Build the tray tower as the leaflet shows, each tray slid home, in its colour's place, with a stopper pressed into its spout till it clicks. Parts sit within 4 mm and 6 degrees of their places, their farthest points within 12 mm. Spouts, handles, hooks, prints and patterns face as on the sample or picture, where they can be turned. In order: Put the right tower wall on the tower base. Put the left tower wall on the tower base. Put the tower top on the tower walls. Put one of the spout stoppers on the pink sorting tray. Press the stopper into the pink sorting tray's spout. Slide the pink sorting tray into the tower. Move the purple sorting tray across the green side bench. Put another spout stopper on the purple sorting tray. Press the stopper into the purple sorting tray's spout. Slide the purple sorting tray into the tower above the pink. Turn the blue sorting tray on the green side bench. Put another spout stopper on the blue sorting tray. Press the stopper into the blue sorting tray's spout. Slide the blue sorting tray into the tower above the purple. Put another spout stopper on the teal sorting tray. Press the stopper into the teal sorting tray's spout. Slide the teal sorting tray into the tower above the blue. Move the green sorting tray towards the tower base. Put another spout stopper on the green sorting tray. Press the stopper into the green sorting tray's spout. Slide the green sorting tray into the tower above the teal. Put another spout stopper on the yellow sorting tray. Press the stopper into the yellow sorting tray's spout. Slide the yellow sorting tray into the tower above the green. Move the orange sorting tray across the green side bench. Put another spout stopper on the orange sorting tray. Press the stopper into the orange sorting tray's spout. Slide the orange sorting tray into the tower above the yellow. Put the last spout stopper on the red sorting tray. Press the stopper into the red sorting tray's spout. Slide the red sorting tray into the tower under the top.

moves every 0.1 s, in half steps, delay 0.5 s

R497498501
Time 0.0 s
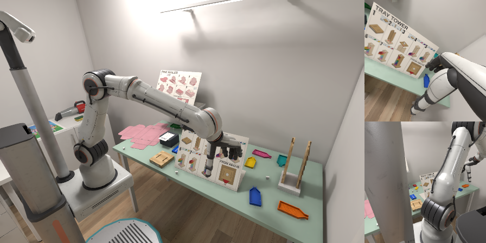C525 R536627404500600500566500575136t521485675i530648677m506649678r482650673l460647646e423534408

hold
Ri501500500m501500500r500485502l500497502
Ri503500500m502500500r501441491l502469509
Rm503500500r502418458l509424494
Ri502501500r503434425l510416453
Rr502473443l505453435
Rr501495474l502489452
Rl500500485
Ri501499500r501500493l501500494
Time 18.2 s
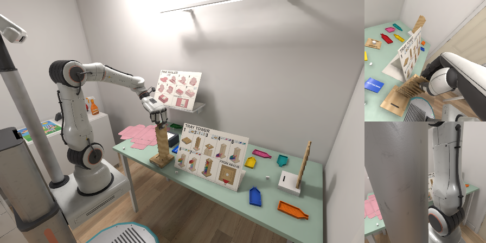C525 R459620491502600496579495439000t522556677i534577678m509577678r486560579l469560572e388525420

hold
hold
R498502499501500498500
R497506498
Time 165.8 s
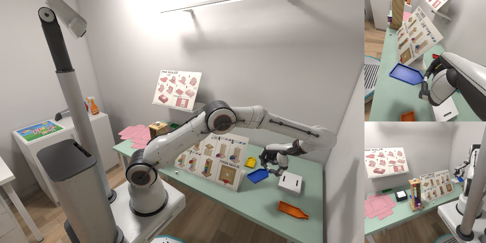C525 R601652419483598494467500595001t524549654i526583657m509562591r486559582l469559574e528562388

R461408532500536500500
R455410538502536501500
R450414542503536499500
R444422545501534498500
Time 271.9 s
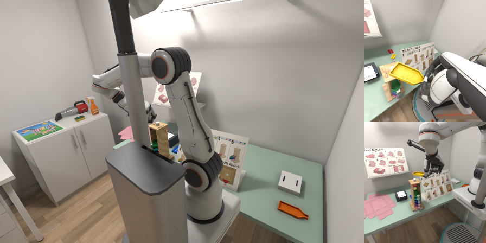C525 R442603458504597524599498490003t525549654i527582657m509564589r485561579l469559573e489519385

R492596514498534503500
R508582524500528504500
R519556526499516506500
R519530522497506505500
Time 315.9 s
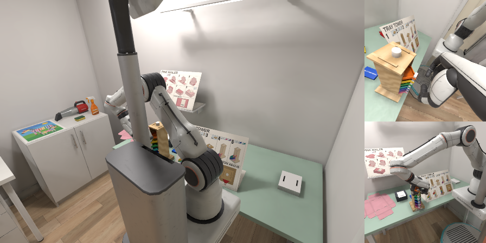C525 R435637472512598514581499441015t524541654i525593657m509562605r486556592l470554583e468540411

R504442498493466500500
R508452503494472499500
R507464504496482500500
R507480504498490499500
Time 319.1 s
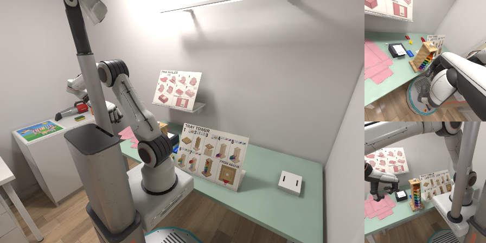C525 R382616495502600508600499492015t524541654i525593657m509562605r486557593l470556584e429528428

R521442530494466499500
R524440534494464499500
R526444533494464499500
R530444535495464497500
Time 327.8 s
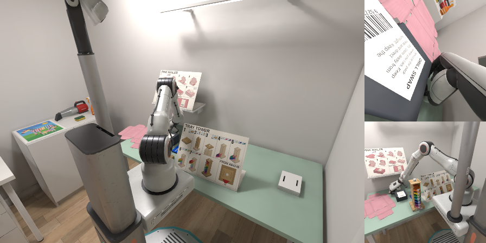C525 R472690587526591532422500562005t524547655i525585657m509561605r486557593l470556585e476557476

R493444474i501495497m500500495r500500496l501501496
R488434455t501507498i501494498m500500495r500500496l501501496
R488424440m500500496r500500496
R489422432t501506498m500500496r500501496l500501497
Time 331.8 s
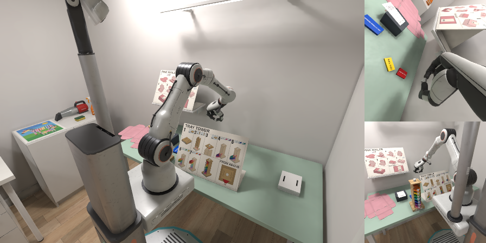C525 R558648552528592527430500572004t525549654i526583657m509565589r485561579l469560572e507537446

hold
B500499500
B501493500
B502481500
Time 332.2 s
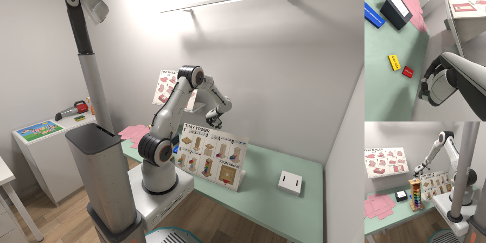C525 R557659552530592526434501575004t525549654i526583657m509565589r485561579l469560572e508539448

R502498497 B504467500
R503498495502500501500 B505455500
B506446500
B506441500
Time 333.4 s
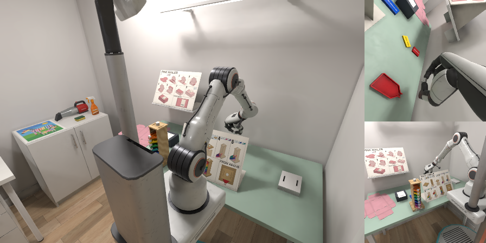C525 R594659526530591527434500575004t525549654i526583657m509565589r485561579l469560572e545539422

hold
hold
hold
R495514497
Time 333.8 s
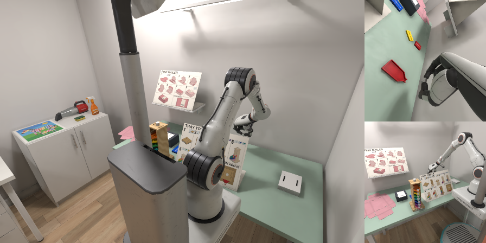C525 R603659520530591527434500575004t525549654i526583657m509565589r485561579l469560572e554540416

R487532494
R479552492500502500500
R475562491
R475566494500502500500
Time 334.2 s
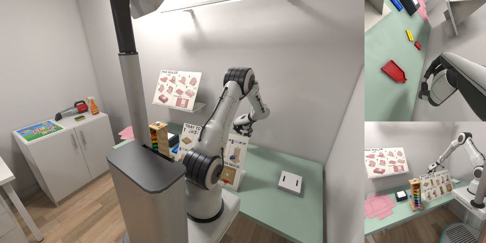C525 R602659521531591527434500575004t525549654i526583657m509565589r485561579l469560572e553540417

R482562496
R491548499503502499500
R497532501
R500516500
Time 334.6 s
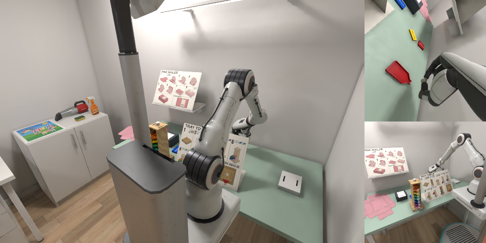C525 R598670520531592526434500575004t525549654i526583657m509565589r485561579l469560572e554542419

R501502498500500500500
R501496498
Rt502505498i501493496
hold
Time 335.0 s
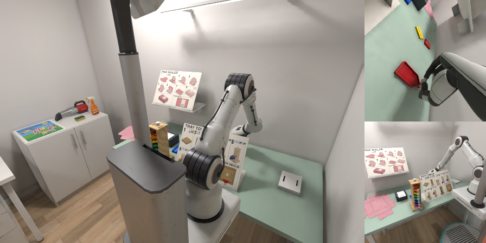C525 R596681520531591526435500576004t525549654i526583657m509565589r485561579l469560572e556547423

hold
R498498499
hold
hold
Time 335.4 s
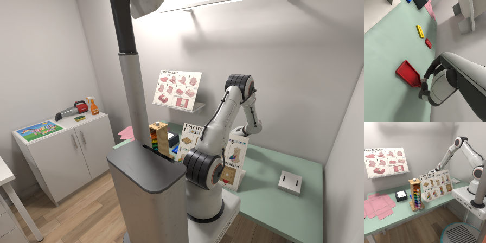C525 R596682520531591526435500576004t525548654i526583657m509565589r485561579l469560572e556548424

hold
R505514503500494500500
R511530509500488500500
R516530512500488500500
R518518513502492501500
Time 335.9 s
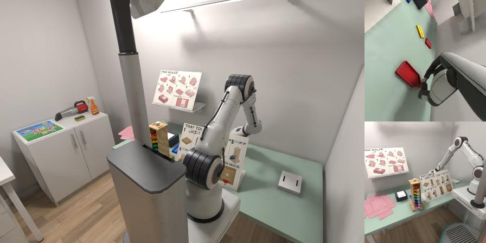C525 R596682520531591526435500576004t526548654i526582656m509565589r485561579l469560572e556548424

R518506513502496501500
R516502512
R507502507
R502504501t500504499i501495498
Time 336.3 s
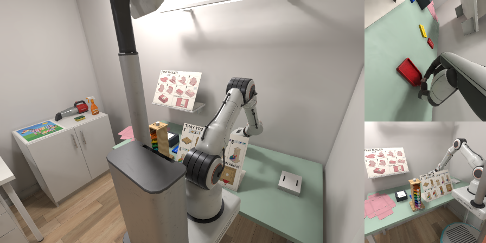C525 R598687522529592528431501572004t526548654i526582656m509565589r485561579l469560572e559553426

R499504497t500501500i500498500
R499504497t500499500i500501500
Rt500499500
Rt500498500i500502500
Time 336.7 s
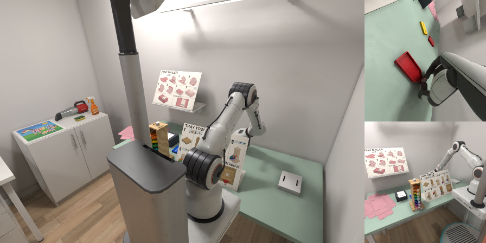C525 R601689525528592529429500571004t526548654i526582656m509565589r485561579l469560572e562557428

Rt501498500i500502500
Rt501497500i500503500
Rt500498500i500503500m500499503r500499502l500499502
Rt499500500i499503500m500498509r501496505l501497504
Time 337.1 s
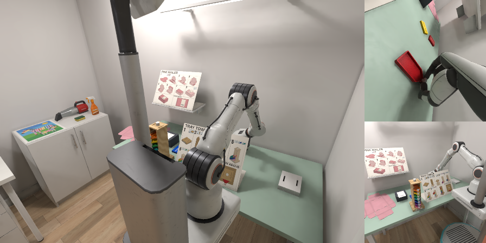C525 R601690525528592529429500571006t525546654i526584656m509565589r485561579l469560572e562558428

R498494499m500497511r500497509l501497508
R499478497m500499510r500500506l501499505
R499462497t499500500m500500507r500500503l500499503
R501468498495500504500m500500503r500500503l500500502
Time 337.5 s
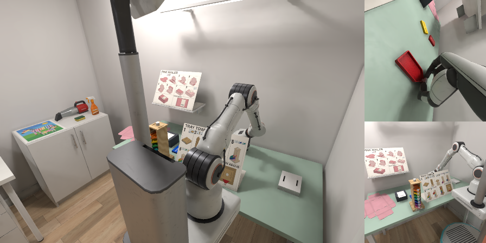C525 R601690525528591529429500571010t526544654i526587656m509564590r485561580l469559573e562558428

R501488498489502510500t499503500i500497500m500500503r500499506l501499505
R503500499486504515500t500505500i501495500
R503500499484504518500i501495500
R503498499480504521500t500503500i501495500
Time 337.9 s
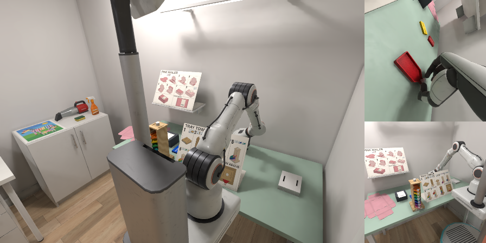C525 R601685525529591529429500571009t525544654i525589657m509562603r486558588l469557580e561555427

R502500497480506521500t500502500i500495500
R502500497481506519500t500502500i500495500
R502500497484506518500t500503500i500495500
R503500499489504514500t500504500i501495500
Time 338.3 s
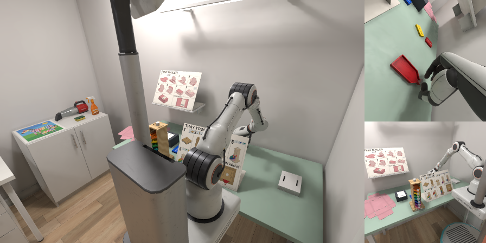C525 R601684525519596519431500572003t525549654i526585657m509561605r486557594l470555585e563559428

R501500498492502509500t500504500i501495500
R501502498495502504500t500504500
R501508498t500504500
R498512499t500504500
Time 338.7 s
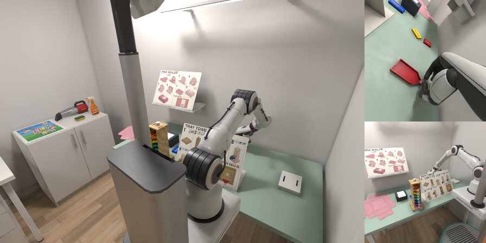C525 R600685524507600506433500574000t525551655i526580657m509561605r486557594l470555585e565566431

R498514499t500502498i500496498r500500499
R499520497i500497499m500500496r500500496l500501497
R500528496t502512494i502488494l501500496
R500532496t503523488i504479488m500500495r500500496l501501496
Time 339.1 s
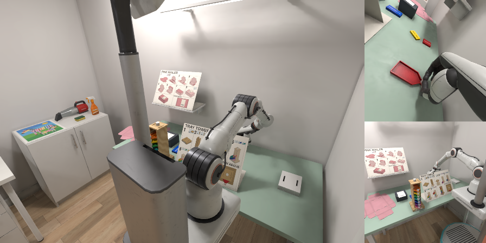C525 R600686524500600500435500576000t525556655i527575657m509561605r486557594l470555585e567572432

R501534494t505529483i506475483m500500495r500500496l501501496
R500534493r500500496
Rm500500496r500501496l500501497
Rt505528484m500500496r500501496l500501497
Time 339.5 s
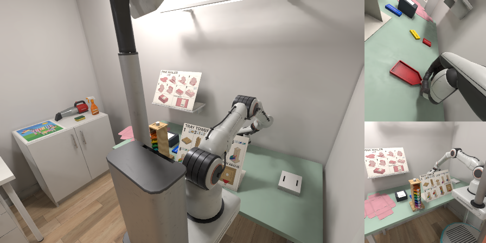C525 R600687524500600501435500576000t525556653i527572654m509562602r486557591l470556582e567573433

Rm500500496r500501496l500501497
R500530493t504527486i505477486m500500496r500501496l500501497
R500512493t504523489i504480489m500501496l500501497
R500494493t503521490i503482490
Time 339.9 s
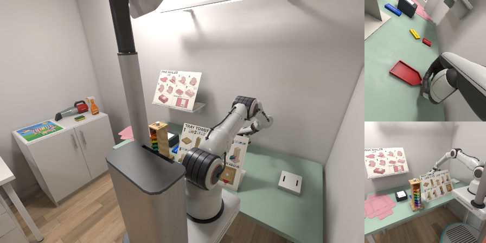C525 R600688524500600501435500576000t525557652i527571653m509562597r486557586l470557578e568574433

R500490496498498503500t502512493i502490494m500500502r499500502l501499502
R499488497495498508500t501497499i499506499m499499509r500499508l501498505
R499492497492500509500t500485503i497518502m499499513r500499507l500499507
R501494498493500507500t500484503i497517502l500499504
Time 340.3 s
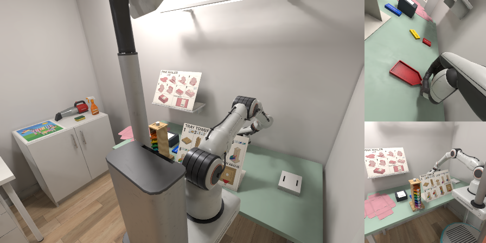C525 R600687524500600500435500576000t524558653i527572654m510562591r486559581l469559573e567574433

R501498498493500507500t499489501m500501506r500500503l500499502
R501500498492500509500t500497499r500500503l500500502
R500508500492500509500i500501500r500500503l500500502
R500512500493500507500r500500503l501500502
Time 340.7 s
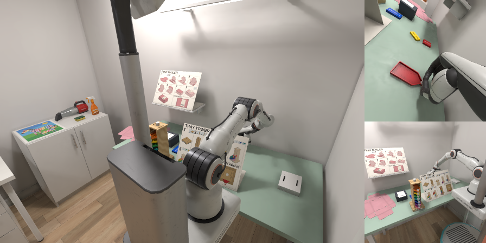C525 R600686524496600496434500575000t525553654i526580655m509561600r486558587l469557578e568577433

R501518498497502505500r500500503l501500502
R501520498l501500502
R499520497500500500500l500499502
R500514500t500503500i500497500
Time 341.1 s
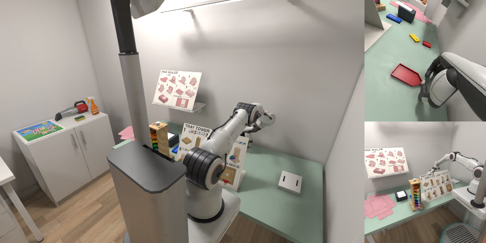C525 R600686524489599490434500575013t524542655i525591657m509562605r486557591l469557581e570585435

R498510499t500505500i500495500
hold
Rt500503500i501495500l501500500
R501498498i501495500
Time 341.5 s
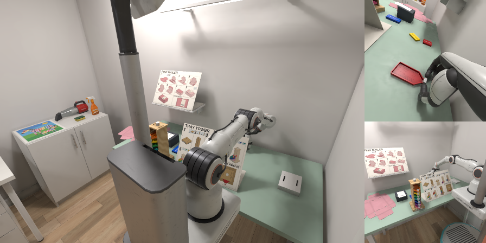C525 R600691524487599489435500576013t524542655i525591657m509562605r486557594l470556584e571592436

Rt500502500i501495500
Rt500500499i500498499
R499494497t501506497i501493496m500500497r500500497l500500497
R499478497t501512494i502488493m500499495r500500496
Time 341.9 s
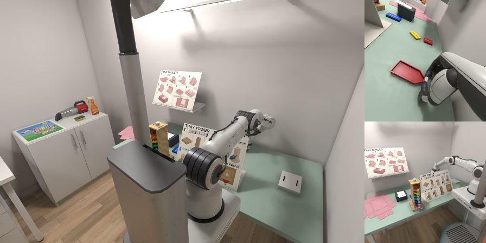C525 R600692524487599489434500575006t524547655i525587657m509562605r486557594l469556585e571593436

R499456497500504500500t501513494i502488493r499500496l501501496
R498428496500514500500t501514494i502486493m500500495r499500496l501501496
R494410494500524500500m500500495r500500496
R488402493500532500500m500500496r500501496l500501497
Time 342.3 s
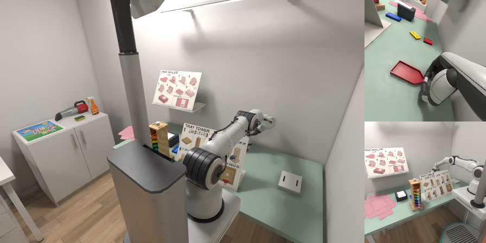C525 R600692524487599489434500575003t525548654i526583656m509562604r486557593l470556584e571593436

R483402489500534500500m500500496r500501496l500501497
R474402486500534500500m500500496r500501496l500501497
R464402482499534502500t502514494m500500496r500501496l500501497
R453404477499536502500m500501497r500501497l500501497
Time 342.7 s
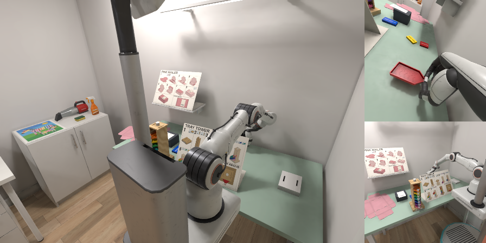C525 R600678523486599490443500582002t524549654i526582656m509562597r486557587l470557579e569577433

R446408473500536500500m500501497r499501497
R436414470500536500500
R430420468499536502500m500502499r499502499
R426426468499536502500
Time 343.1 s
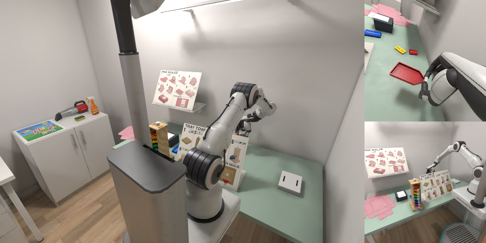C525 R594657521484598494467500594002t524549654i526582656m509562592r486558582l469558575e560551424

R421428465500536500500
R421436465498534499500
R424444467497532501500
R433454472497528501500
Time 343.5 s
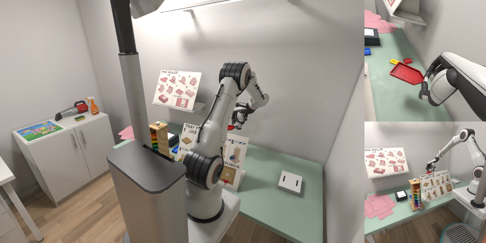C525 R583640516482598499491499600002t524549654i526582656m509563589r486559580l469559573e548534413

R439460473499524502500
R444466477499522502500
R450472478497520501500
R452474479497518501500
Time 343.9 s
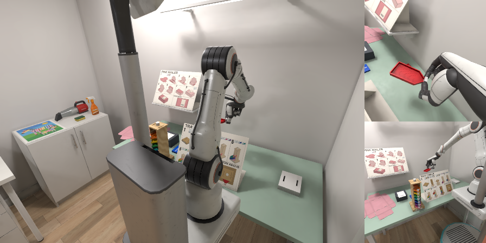C525 R564624509483598505523499597003t524549654i526582656m509564589r485560580l469559573e526518391

R453476480497518501500
R453478480497518501500
R453478480499518502500
R452478479500518500500
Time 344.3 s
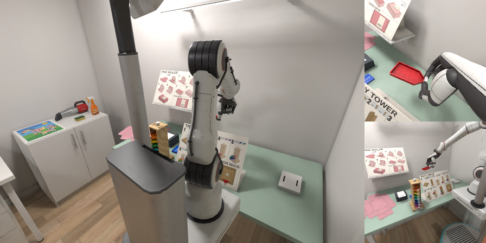C525 R552617504483598508539499592003t524549654i526582656m509564589r485560580l469559573e518515380

R448478477500520500500
R440476475499524502500
R433476472499526502500
R423476468499528502500
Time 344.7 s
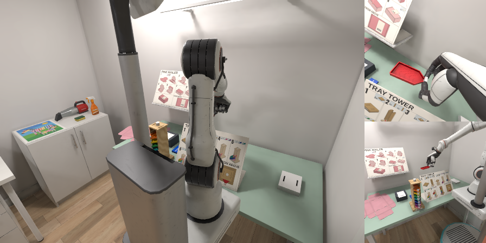C525 R541612499484598510553499585003t524549654i526582656m509564589r485560580l469559573e513514368

R412474464499532502500
R404476461497536501500
R401478462497538501500
R398482462498538503500
